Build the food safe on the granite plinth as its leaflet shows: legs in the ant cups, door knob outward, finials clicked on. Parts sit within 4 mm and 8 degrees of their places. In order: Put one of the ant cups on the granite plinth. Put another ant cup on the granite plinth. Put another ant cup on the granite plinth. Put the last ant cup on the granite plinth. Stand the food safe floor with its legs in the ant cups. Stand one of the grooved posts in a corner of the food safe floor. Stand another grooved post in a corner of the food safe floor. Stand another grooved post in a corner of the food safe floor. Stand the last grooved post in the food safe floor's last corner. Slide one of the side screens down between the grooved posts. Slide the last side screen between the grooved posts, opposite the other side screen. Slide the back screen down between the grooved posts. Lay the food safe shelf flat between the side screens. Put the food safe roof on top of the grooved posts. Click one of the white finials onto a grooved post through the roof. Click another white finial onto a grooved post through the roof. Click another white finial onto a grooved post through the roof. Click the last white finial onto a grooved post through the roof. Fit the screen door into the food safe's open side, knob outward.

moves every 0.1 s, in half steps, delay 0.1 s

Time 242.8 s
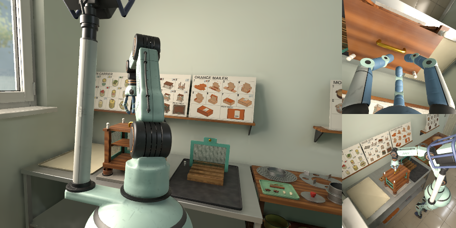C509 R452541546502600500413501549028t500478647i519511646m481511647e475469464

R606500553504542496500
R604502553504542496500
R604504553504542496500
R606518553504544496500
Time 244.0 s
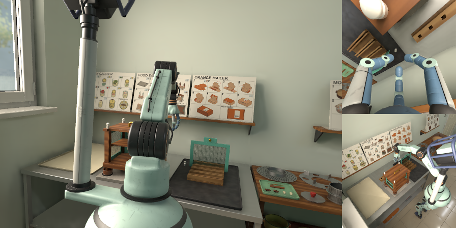C509 R507574574508600503495497600028t500478647i519511647m481511647e494494489

R549606524506542498500
R549606524506542498500
R547604524506540498500
R539594520506532498500
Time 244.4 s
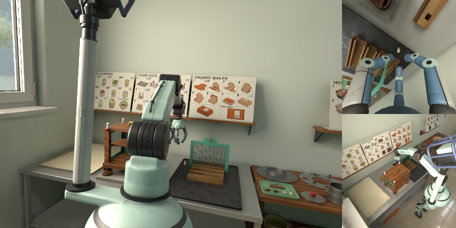C509 R518597579510599504527494596028t500478647i519511646m481511647e500509497

R529580515506522498500
R518560509504512500500
R508544504502506500500
R502522502
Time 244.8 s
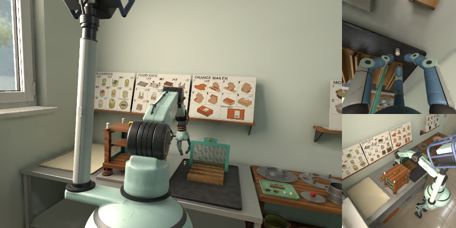C509 R524613582510599505541492591028t500478647i519511646m481511647e503519500

R500506502
hold
hold
R508520498
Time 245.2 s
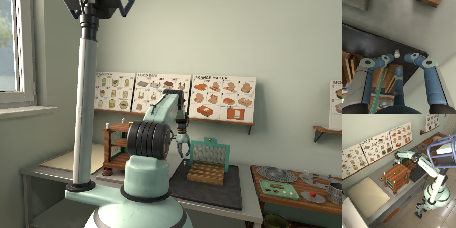C509 R524614582511599505541491591028t500478647i519511646m481511647e503520500

R516540495
R518548495
R514542499
R508538500
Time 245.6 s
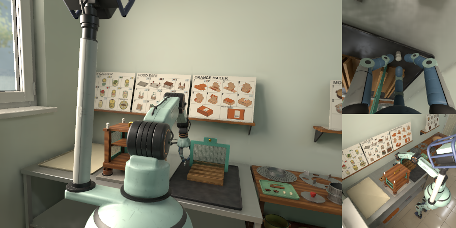C509 R528624582511599505541491591028t500478647i519511647m481511647e505526502

R504532500t500506500i496498500m504497500
R502520500
Rt500506500i496498500m504497500
R500500500t500506500i496497500m505498500
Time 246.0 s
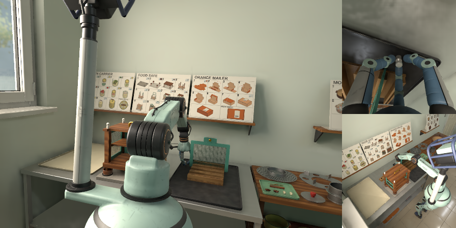C509 R528628582511599505541491591019t500484647i516509647m485508647e505529502

Rt500506500i496497500m505498500
Rt500506500i496497500m505498500
Rt500501500i499500500m505497500
Rt500505497i494497497m506497497
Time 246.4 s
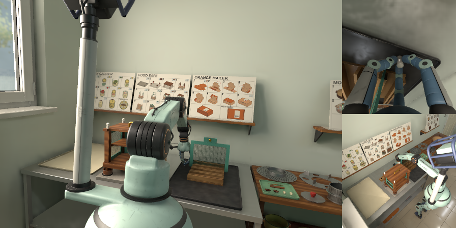C509 R528628582511599505541491591012t500488648i514508647m488507648e505529502

Rt500513493i484491490m515491490
Rt500517491i480488487m519489487
Rm518490488
Rt500515491i480488487m518489487
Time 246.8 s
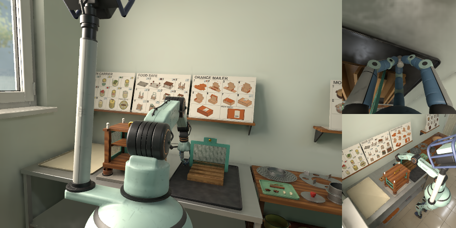C509 R528628582511599505541491591008t500490646i512507646m490506646e505529502

Rt500517490i478487485m521488485
Rt500518489i476485483m523487483
Rt500518488i475485481m524486481
R502498500t500518489
R502478500
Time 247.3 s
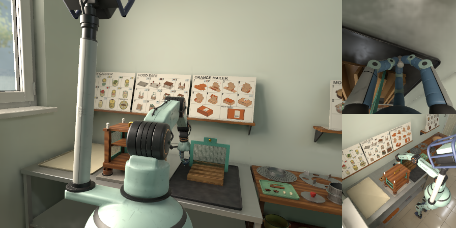C509 R528628582511599505541491591007t500491645i512507646m491506646e505529502

R500454502
R498438502
R498430500500498500500
R500410498498496502500
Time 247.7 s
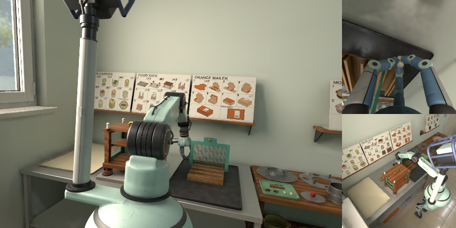C509 R528615582511599506541491591007t500491645i512507646m491506646e505520500

R498396496498494502500
R489392483498492502500
R474398465496492504500
R460404446496494504500
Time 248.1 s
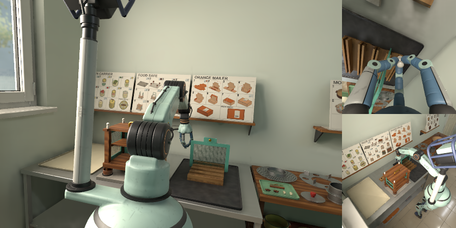C509 R525592578509600505536493593007t500491645i512507646m491506646e503504494

R451416432498494504500
R447422426498492504500
R445424423496492502500
R447426426496494502500
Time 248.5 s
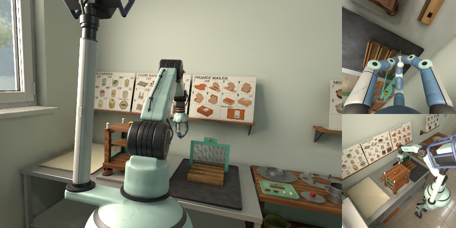C509 R514575562507600504531494595007t500491645i512507646m491506646e497483480

R447424424496494504500
R447426424496494504500
R445426425496494504500i474485481m525487481
R445428425496492504500
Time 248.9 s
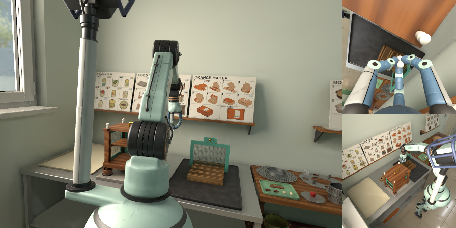C509 R503558545505600503526496596006t500491645i512507646m491506646e491468462

R444432421496492504500
R440448417496494504500i475486482
R436462411496494504500
R434478409496492504500
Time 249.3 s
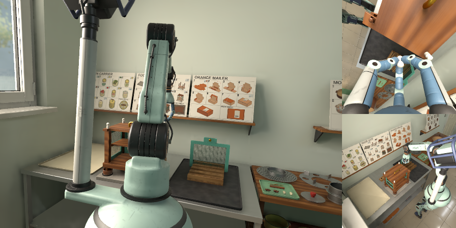C509 R490546527502600502521498598007t500491645i512507646m491506646e487458443

R436492411496494504500
R449508430498496504500
R468520454498496502500
R485528479
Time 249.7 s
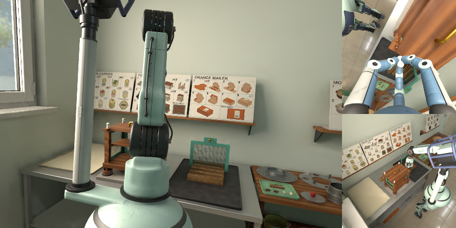C509 R479547511501600501517499599007t500491645i512507646m491506646e486455430

R494530494498500502500t501517490
R498520500
hold
hold
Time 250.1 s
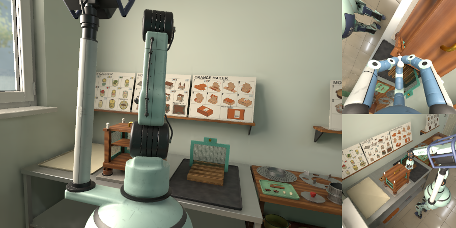C509 R478552510500600500517500599007t500491645i512507646m491506646e486455431

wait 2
R502502500502500498500t501517490i474485481
R502506498506500498500
R502510496508500496500
R502510494508500496500
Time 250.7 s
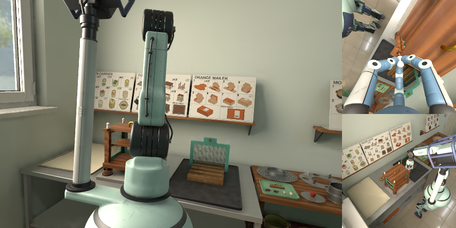C509 R479553510501600503517497599007t500491645i512507646m491506646e486455429

R500510496506500498500
R500510498
R502510500
R502512500
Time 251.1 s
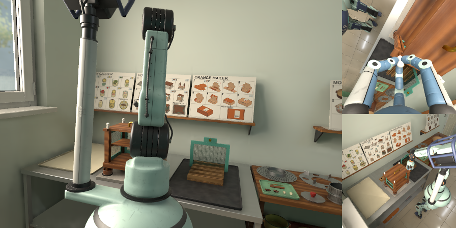C509 R479555510503600507517493598007t500491645i512507646m491506646e486455429

R500512500
R500512500
R500512500
R500512500
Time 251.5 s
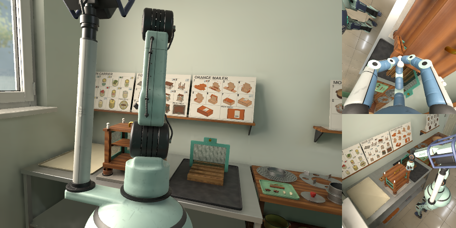C509 R479557510502600507517493598007t500491645i512507646m491506646e486455430

R500512500t501516490i474486481m525487480
R500510500
R500514500
R502518500
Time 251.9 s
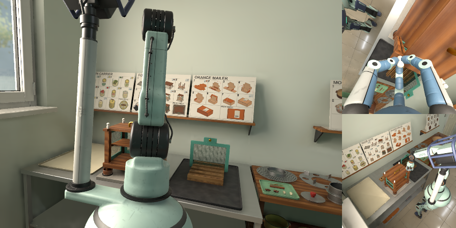C509 R479559510502600507517493598006t500491645i512507646m491506645e486455430

R502520500t501516491m525487481
R500500502t500518489i475486483m523486483
hold
R502502502
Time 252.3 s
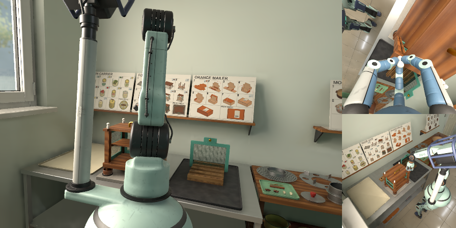C509 R479559510502600507517493598006t500491645i512507645m491506645e486455430

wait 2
R500502500
hold
R502496500
R502492500
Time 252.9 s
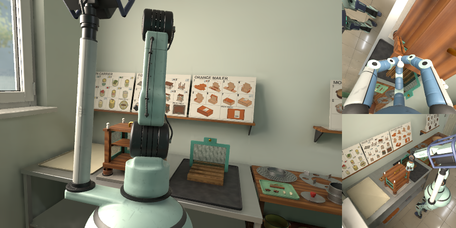C509 R479559510502600506517493598006t500491645i512507646m491506646e486455430

hold
Ri475486482m524486481
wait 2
R500500498t500513493i482490489m518490488
R500504498t500504498i494497497m506497497
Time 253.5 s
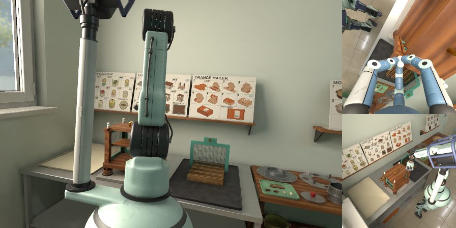C509 R479558510502600506517493598007t500491645i512507646m491506646e486455430

Rt500499500i501501500m499501500
R500496500
R500476500t500498500i502501500m498501500
R504452502500502498500t500500499i499499499m500499499
